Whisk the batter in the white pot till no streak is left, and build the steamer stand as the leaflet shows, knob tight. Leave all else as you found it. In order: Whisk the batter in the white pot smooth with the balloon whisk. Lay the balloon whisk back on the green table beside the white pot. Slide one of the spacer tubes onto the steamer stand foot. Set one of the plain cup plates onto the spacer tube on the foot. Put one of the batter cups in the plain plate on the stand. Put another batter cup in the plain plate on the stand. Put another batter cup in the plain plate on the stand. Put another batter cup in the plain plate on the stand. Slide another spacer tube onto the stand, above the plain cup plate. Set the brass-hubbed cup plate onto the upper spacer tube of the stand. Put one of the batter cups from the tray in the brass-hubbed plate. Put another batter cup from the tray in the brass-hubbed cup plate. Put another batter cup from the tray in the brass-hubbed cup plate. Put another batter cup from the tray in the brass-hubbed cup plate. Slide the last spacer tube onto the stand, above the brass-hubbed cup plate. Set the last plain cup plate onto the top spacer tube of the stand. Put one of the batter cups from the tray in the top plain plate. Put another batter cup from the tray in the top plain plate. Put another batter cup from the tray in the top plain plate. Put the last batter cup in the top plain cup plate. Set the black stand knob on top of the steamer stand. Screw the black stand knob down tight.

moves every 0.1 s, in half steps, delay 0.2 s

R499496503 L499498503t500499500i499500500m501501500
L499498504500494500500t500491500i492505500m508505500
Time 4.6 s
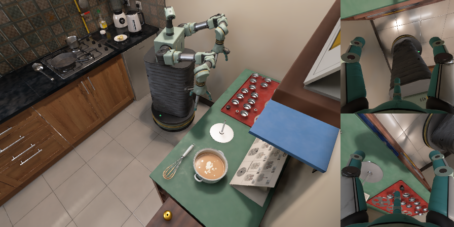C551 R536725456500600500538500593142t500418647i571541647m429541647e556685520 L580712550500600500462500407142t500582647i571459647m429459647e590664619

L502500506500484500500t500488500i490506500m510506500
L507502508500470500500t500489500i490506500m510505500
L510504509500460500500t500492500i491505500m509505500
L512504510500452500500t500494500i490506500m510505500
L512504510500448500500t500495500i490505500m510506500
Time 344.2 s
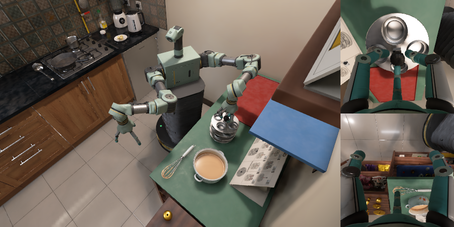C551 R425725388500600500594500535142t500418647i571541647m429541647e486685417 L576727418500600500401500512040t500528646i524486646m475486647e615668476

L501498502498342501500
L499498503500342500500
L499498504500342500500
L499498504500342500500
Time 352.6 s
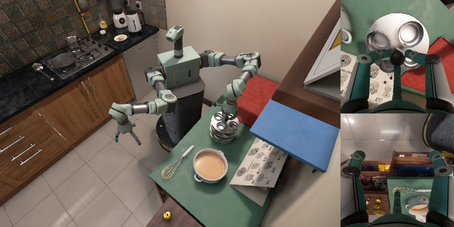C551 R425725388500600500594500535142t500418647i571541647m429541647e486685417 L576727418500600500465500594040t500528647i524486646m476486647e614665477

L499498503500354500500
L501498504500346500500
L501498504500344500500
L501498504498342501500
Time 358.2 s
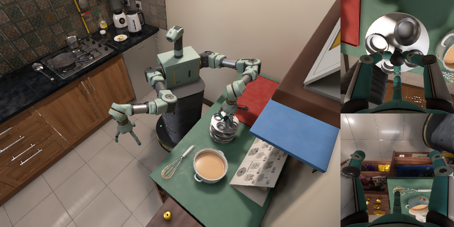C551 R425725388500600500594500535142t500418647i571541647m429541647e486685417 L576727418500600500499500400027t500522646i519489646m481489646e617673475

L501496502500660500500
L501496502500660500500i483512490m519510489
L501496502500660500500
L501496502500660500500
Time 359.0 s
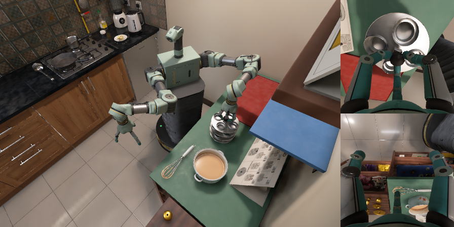C551 R425725388500600500594500535142t500418647i571541647m429541647e486685417 L576728418500600500400500507027t500522646i519489646m482489646e615667476

L501498502500662500500t500484493i482512490
L501498502500654500500
L499496503500616500500
L499496503500570500500
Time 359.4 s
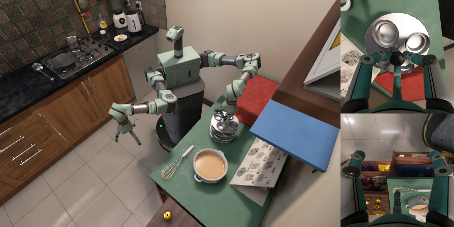C551 R425725388500600500594500535142t500418647i571541647m429541647e486685417 L576728418500600500437500578027t500522646i519489646m482489646e614665477

hold
hold
hold
hold
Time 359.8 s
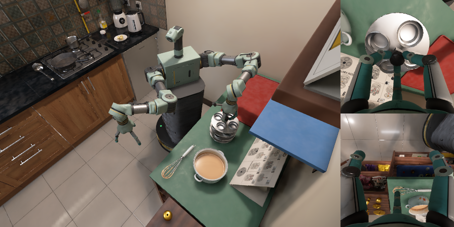C551 R426725388500600500594500535142t500418647i571541647m429541647e486685417 L576728418500600500472500596027t500522646i519489646m482489646e614665477

Lt500488495i486509493m514508493
Lt500496498i495503498m505503498
Lt500501500i501500500m499500500
Lt500502500i502499500m498499500
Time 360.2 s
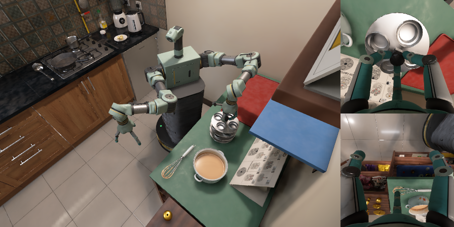C551 R426725388500600500594500535142t500418647i571541647m429541647e486685417 L576728418500600500473500596027t500522646i519489646m481489646e614665477

Lt500503500i503499500m498498500
Lt500503500i503499500m498498500
Li502499500
Lt500502500m498499500
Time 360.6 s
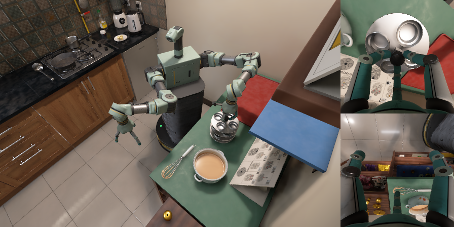C551 R425725388500600500594500535142t500418647i571541647m429541647e486685417 L576727418500600500473500596033t500525646i522488646m479488646e614664477

L501498502500494500500i501499500m498499500
L501498502500456500500t500501500i501499500
L501498502500412500500t500501500e504520492
L501498502498374501500m499500500
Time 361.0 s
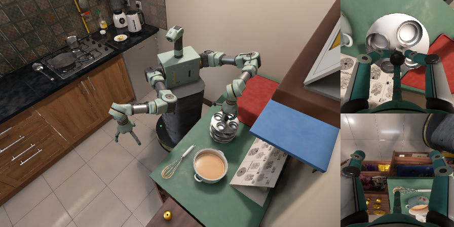C551 R425725388500600500594500535142t500418647i571541647m429541647e486685417 L576727418500600500472500596038t500527646i523487646m477486646e614664477

L501498502498354501500
L501498504498346501500i501499500
L501498504500344500500
L501498504500342500500
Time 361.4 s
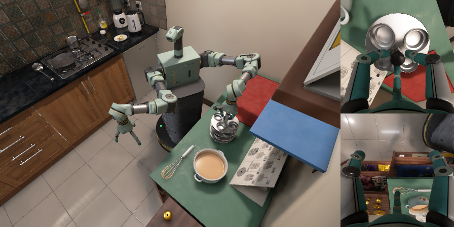C551 R425725388500600500594500535142t500418647i571541647m429541647e486685417 L576727417500600500423500564040t500528646i524486646m476486646e615667476

L501498504500342500500
L501498502500342500500
L501498502500342500500
L499498503500342500500
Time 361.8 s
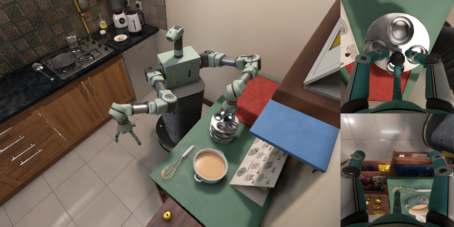C551 R425725388500600500594500535142t500418647i571541647m429541647e486685417 L576727418500600500401500489040t500528646i525486646m476486646e616669476

L499498504500340500500
L499498504500340500500
L499498504500342500500
L501498502500342500500
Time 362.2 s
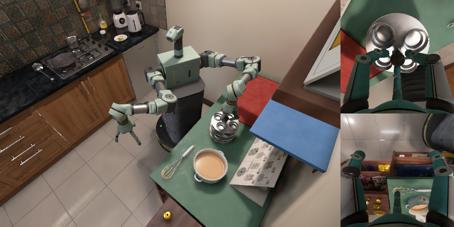C551 R425725388500600500594500535142t500418647i571541647m429541647e486685417 L576727418500600500440500420040t500528646i525486646m476486646e616672475

L501498502500342500500
L501498502499342498500
L499498503499342498500
L499496504499342498500
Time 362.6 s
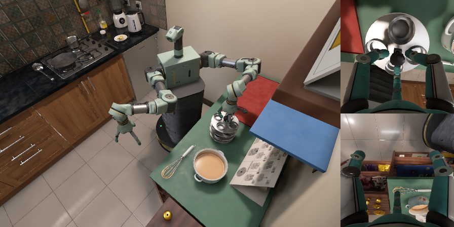C551 R425725388500600500594500535142t500418647i571541647m429541647e486685417 L576728418500600501516501401041t500528646i525486646m476486646e617674475

L499498503500342500500e500534489
L499498503500342500500
L499498503498342501500
L499498503500342500500
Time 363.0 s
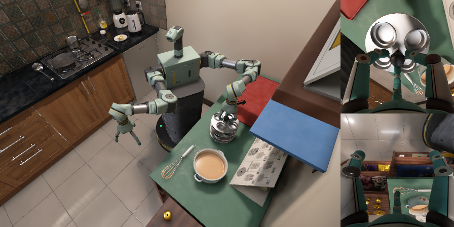C551 R425725388500600500594500535142t500418647i571541647m429541647e486685417 L576727418500600500582500443041t500528646i525486646m476486646e617678474

L499498503500342500500
L499498503500340500500
L499498503500340500500
L499498503500342500500
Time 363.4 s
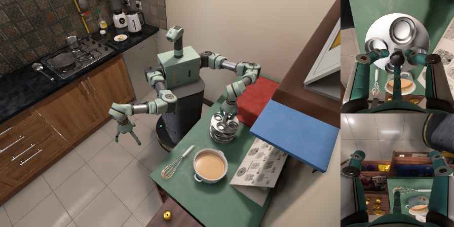C551 R426725388500600500594500535142t500418647i571541647m429541647e486685417 L576727418500600500598500520041t500528646i525486646m476486646e617683473

L501498502500350500500
L501498502500386500500
hold
hold
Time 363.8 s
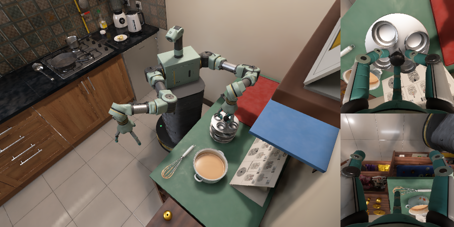C551 R425725388500600500594500535142t500418647i571541647m429541647e486685417 L576728418500600500554500584041t500528646i525486646m476486646e617687471

hold
hold
hold
Lt500497500i497502500m503502500
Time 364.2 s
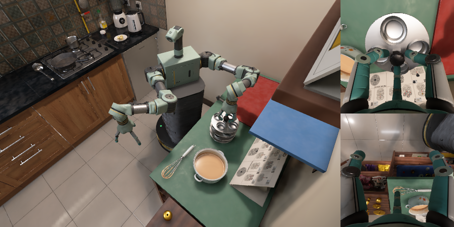C551 R425725388500600500594500535142t500418647i571541647m429541647e486685417 L576728418500600500535500594041t500528646i525486646m476486646e617687471

Lt500496500m504502500
Lt500496500i496502500m504502500
Lt500496500i496502500m504502500
Lt500496500m504502500
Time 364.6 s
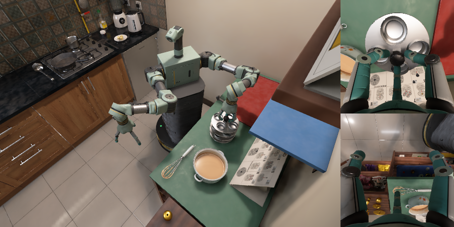C551 R425725388500600500594500535142t500418647i571541647m429541647e486685417 L576728418500600500535500594035t500525646i523487646m478487646e617687471

Lt500501500i496502500m501500500
Lt500493497i491505496m510506495
Lt500485493i481511490m519511489
L499498503500506500500t500483492i480512488m521512488
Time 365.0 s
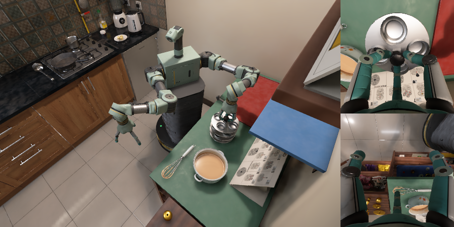C551 R425725388500600500594500535142t500418647i571541647m429541647e486685417 L576727418500600500535500594031t500524647i520488647m480488647e617687471

L499496504500544500500t500485493i482511489m519511489
L499496504500586500500i482511490
L501496504498624501500t500485493i481511489m520512489
L501496504500642500500t500484493m521512488
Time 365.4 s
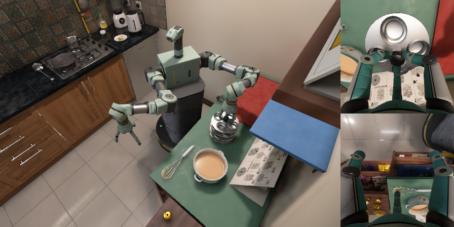C551 R426725388500600500594500535142t500418647i571541647m429541647e486685417 L576728418500600501543500590027t500522646i519489646m481489646e617686471

L501496504500650500500t500483492i479512488m522513487e499478504
L501496504500654500500t500482492i479513487
L501496504500656500500t500483492
L501496504500656500500
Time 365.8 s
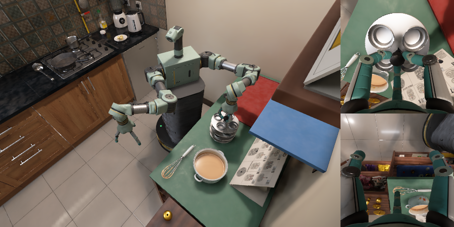C551 R425725388500600500594500535142t500418647i571541647m429541647e486685417 L576728418500600500591500541027t500521646i518489646m481489646e617683473

L501496504500656500500
L501496504500654500500
L501496504500654500500
L501496504500654500500
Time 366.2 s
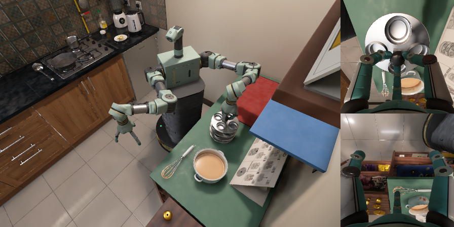C551 R425725388500600500594500535142t500418647i571541647m429541647e486685417 L576728418500600500593500463027t500521646i518489646m481489646e617678474

L501498502500656500500
L501496502500656500500i480513488
L501496502500656500500
L501496502500656500500
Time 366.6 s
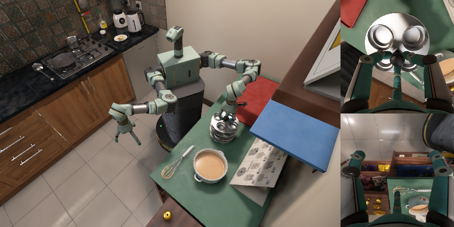C551 R425725388500600500594500535142t500418647i571541647m429541647e486685417 L576728418500600500539500408027t500521646i518489646m481489646e617674475

L501498502500656500500
L501498502500656500500
L501498502500654500500
L501498502500654500500
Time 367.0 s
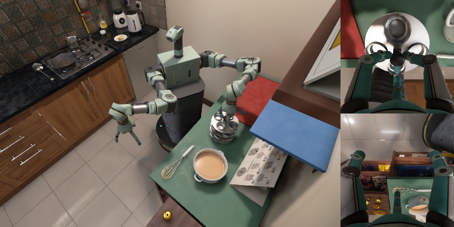C551 R425725388500600500594500535142t500418647i571541647m429541647e486685417 L576728418500600500462500408027t500521646i518489646m481489646e616671476

L501498502500654500500
L501498502500656500500e493492498
L501498502500656500500
L501498502500656500500
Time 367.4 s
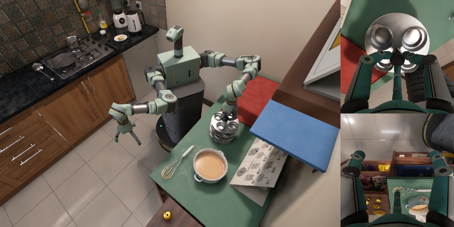C551 R425725388500600500594500535142t500418647i571541647m429541647e486685417 L576728418500600500408500462027t500521646i518489646m481490646e615668476

L501498502500656500500
L501498502500656500500
L499498503500656500500i481513488m523511487
L501498504500650500500
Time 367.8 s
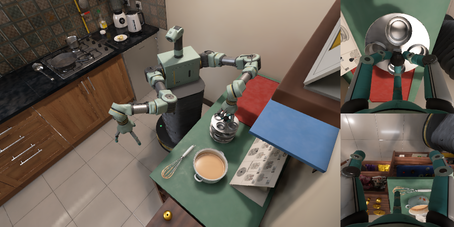C551 R425725388500600500594500535142t500418647i571541647m429541647e486685417 L576728417500600500408500539027t500522646i518489645m480491646e615667476

L501498504500614500500i483515489m524509488
L501498502500500500500
Li484517489m525507488
Li485518489m526506487
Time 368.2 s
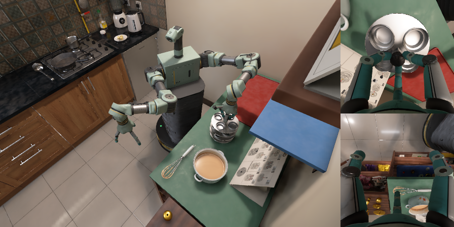C551 R425725388500600500594500535142t500418647i571541647m429541647e486685417 L575728417500600501455499589027t500521646i516487645m479492646e614665477

hold
Li482515488m523509487
Lt500484493i482514489m521510489
Lt500492497i491507495m511505495
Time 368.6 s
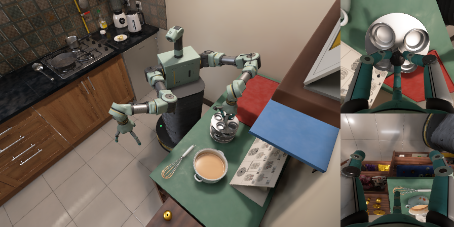C551 R426724388500600500594500535142t500418647i571541647m429541647e486685417 L576728418500600501437499578027t500522646i519490646m482489646e614666476

Lt500501500i499500500m500500501
Lt500501500i501499500m499499500
Lt500502500i502499500m498498500
Lt500503500i503498500m498498500
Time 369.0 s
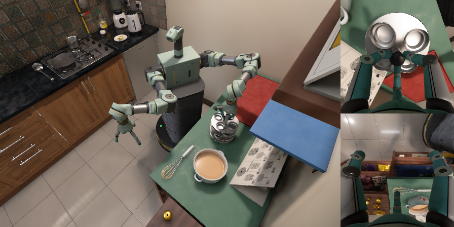C551 R426725388500600500594500535142t500418647i571541647m429541647e486685417 L576728417500600501437500577029t500524646i520489646m481489646e614666476

Lm498498500
hold
Li501499500m498499500
L499496504500472500500t500501500i501499500m498499500
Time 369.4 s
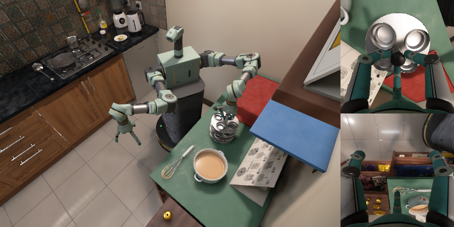C551 R425725388500600500594500535142t500418647i571541647m429541647e486685417 L576728417500600501437500578036t500527646i523487646m478487646e614666476

L499496504500428500500i501499500
L501498504500384500500t500501500
L501498504500358500500i501499500
L501498502500346500500m499500500
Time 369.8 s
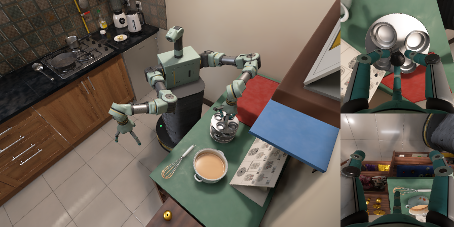C551 R425725388500600500594500535142t500418647i571541647m429541647e486685417 L576728417500600501425500566039t500528646i524486646m476486646e614666476

L501498502499342498500
L501498502499340498500
L501498504499340498500
L501498504500340500500
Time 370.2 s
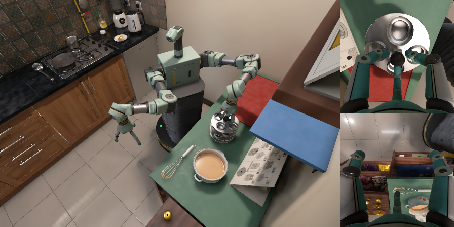C551 R426725388500600500594500535142t500418647i571541647m429541647e486685417 L576728417500600501400500494040t500528646i524486646m475486646e615668476

L499498504500340500500
L499498503500368500500
L499498503500410500500
hold
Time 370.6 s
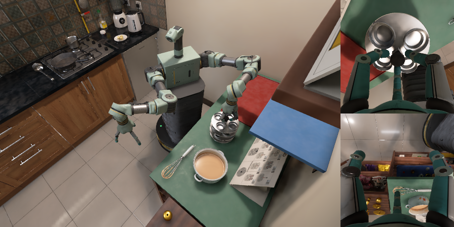C551 R425725388500600500594500535142t500418647i571541647m429541647e486685417 L576728418500600501436500424040t500528646i524486646m475486646e616670476

hold
hold
hold
hold
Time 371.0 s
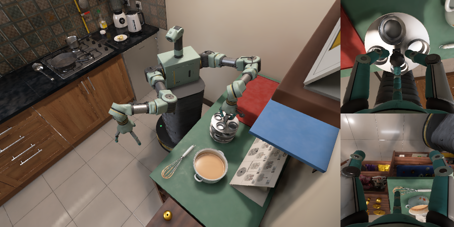C551 R425725388500600500594500535142t500418647i571541647m429541647e486685417 L576728418500600501460500408040t500528646i524486646m475486646e616671476

Lm501500500
Lt500496500i497502500m504502500
hold
Lt500496500i497502500m504502500
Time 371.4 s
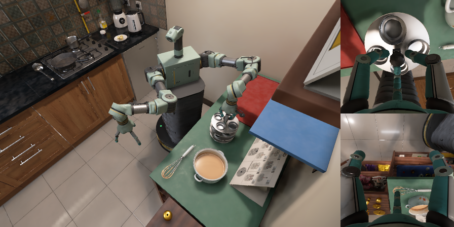C551 R425725388500600500594500535142t500418647i571541647m429541647e486685417 L576728418500600501460500408040t500528646i524486646m476486646e616671476

Lt500496500i497502500m504502500
Lt500496500i497502500m504502500
L501500504t500501500i497502500m500500499
L501504504t500496498i495503498m507504497
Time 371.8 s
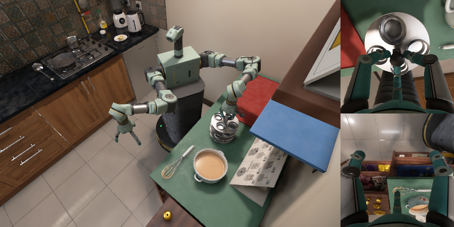C551 R425725388500600500594500535142t500418647i571541647m429541647e486685417 L576728418500600501460500408031t500523646i521488646m479488647e616671476

L501508504t500487494i485509492m517510491
L501510502t500485494i484509491m518511491
L501510502t500485494i483509491m518510491
Lt500484493i481511490m521512489
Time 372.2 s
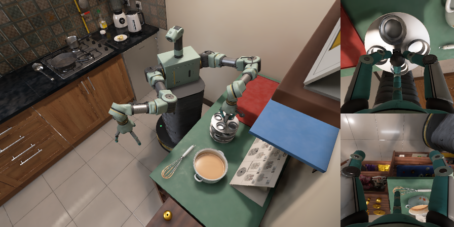C551 R425725388500600500594500535142t500418647i571541647m429541647e486685417 L576728418500600500460500408028t500522646i519489646m481489646e616671476

Lt500482492i479512488m523513487
L501508502500512500500t500481491i478513487m524514486
L501508502500528500500t500482491
L501508502500544500500m523513487
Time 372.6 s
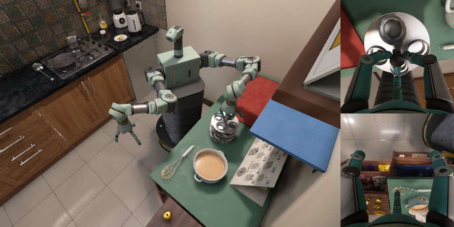C551 R425725388500600500594500535142t500418647i571541647m429541647e486685417 L576728418500600500460500408027t500521646i519489645m481489646e616671476

L501510502500554500500t500482492i479514488
L501508502500560500500
L499508504500562500500i481516488m526511486
L499508504502554499500i483518488m528509486
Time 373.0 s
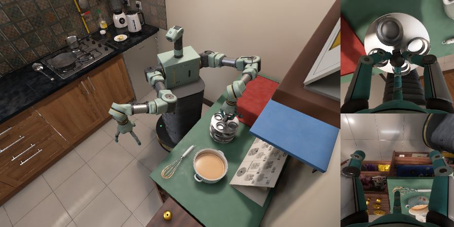C551 R425725388500600500594500535142t500418647i571541647m429541647e486685417 L576729417499600500443500418027t500521645i516487645m479491646e616670476

Li485518489
hold
Li486519489m529507486
hold
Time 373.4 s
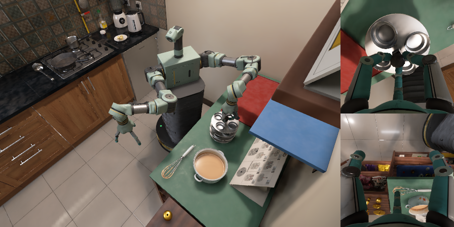C551 R425725388500600500594500535142t500418647i571541647m429541647e486685417 L576729417499600500425500434027t500521646i515486645m478492646e616670476

Li487520489m529506486
L501498502500500500500t499483492i486518490m527507487
Lt500492497i493508496m513504495
Lt500501500i499500500m500501500
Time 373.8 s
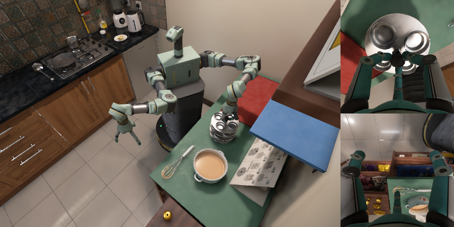C551 R425725388500600500594500535142t500418647i571541647m429541647e486685417 L576729417499600500424500435027t500521646i516487645m478492646e616670476

Lt500502500i501499500m499500500
Lt500503500i503499500m499499500
Lt500503500i504499500m498498500
Lt500504500i506499500m497496500
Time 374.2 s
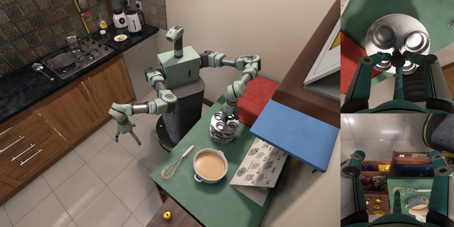C551 R426725388500600500594500535142t500418647i571541647m429541647e486685417 L576728417499600501424500435031t500524646i516485645m476492646e616669476

Lt500504500i506499501m498495500
Li505500501
Li504500501m500497500
Lt500501501
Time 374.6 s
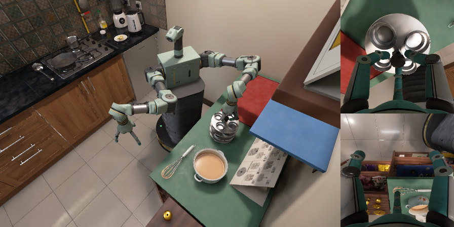C551 R425725388500600500594500535142t500418647i571541647m429541647e486685417 L576729417499600501424500435041t500528646i522484646m473487646e616670476

L499492504500502500500
L498486505500504500500t500502500i502500500m499499500
L498466505t500510500i509496500m492495500
L498442505t500518500i516492500m485491500
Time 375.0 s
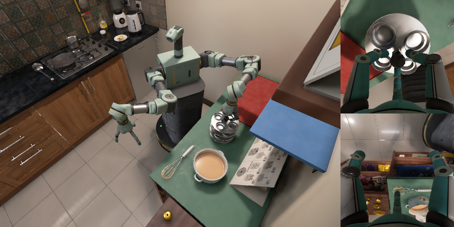C551 R425725388500600500594500535142t500418647i571541647m429541647e486685417 L576728417499600501424500435043t500530647i525484646m474485646e616669476

L491420510i514492500
L478402521
L457408539
L434424558
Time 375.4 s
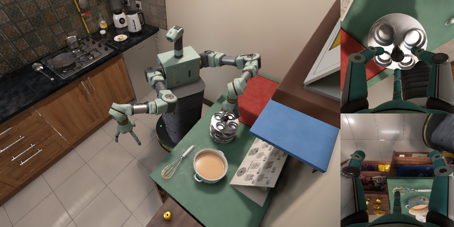C551 R426725388500600500594500535142t500418647i571541647m429541647e486685417 L575721418499600501423500436075t500546647i539477646m461478646e614663477

L417446575
L407458585
L409468582
L419472574
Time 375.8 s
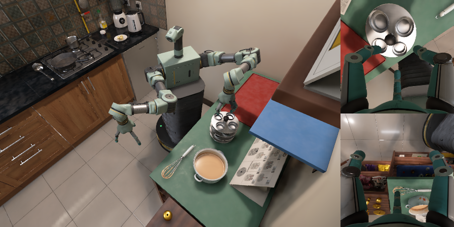C551 R425725388500600500594500535142t500418647i571541647m429541647e486685417 L566710426500600500423500437079t500548647i541476646m459477646e611657479

L440480556500500500500
L462486537
hold
hold
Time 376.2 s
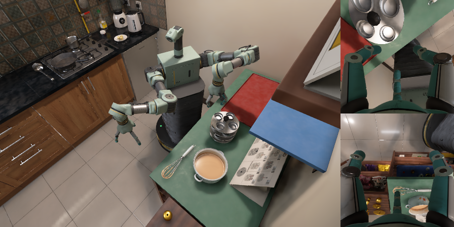C551 R425725388500600500594500535142t500418647i571541647m429541647e486685417 L554706436500600500423500437079t500548647i541476646m459477646e609654479

hold
hold
hold
hold
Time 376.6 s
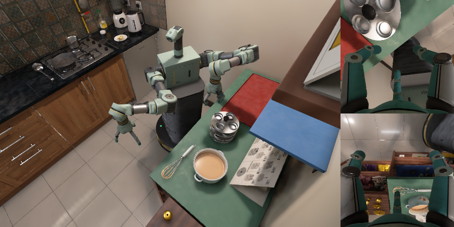C551 R425725388500600500594500535142t500418647i571541647m429541647e486685417 L553705437500600500423500437079t500548647i541476646m459477646e609654479

hold
hold
hold
hold
